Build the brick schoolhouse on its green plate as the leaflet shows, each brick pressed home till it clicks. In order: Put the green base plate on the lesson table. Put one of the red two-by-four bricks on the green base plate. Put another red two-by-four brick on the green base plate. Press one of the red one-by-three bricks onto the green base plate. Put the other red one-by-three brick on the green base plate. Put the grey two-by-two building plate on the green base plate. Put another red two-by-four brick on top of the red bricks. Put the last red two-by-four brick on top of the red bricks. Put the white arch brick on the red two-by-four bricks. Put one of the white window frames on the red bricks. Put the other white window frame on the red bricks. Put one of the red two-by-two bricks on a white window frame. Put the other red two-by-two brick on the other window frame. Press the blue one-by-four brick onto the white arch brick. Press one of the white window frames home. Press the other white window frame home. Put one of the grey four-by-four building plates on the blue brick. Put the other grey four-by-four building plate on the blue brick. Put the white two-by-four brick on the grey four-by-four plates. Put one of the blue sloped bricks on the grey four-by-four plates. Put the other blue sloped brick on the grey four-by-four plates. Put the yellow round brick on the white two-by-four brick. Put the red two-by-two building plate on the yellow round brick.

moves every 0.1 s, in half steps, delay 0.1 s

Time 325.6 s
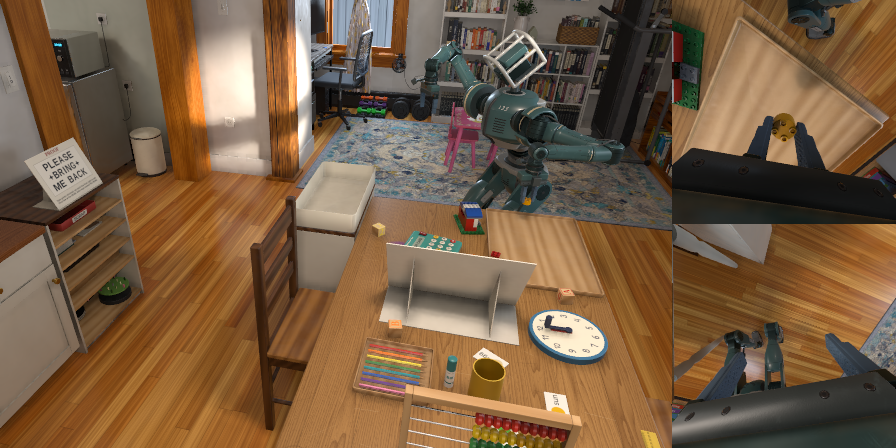C530 R621681864501600500466500594110e657621930 L700727707500600500599500515030e778676713

L400500497500480500500
L400500497500478502500
L400500497500480502500
L402500497498480502500
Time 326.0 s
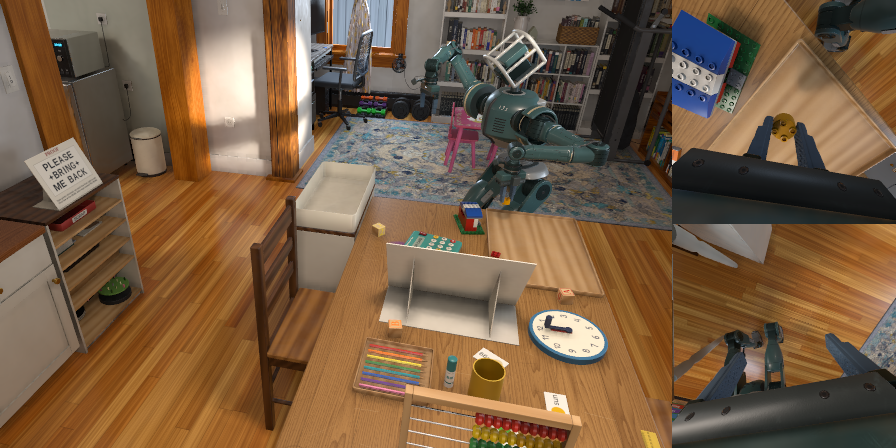C530 R621681864501600500466500594110e657621930 L678727706500600501595500530030e755672699

L402500497498480500500
L404502497500480500500
L412502496500482502500
L428500496500486502500
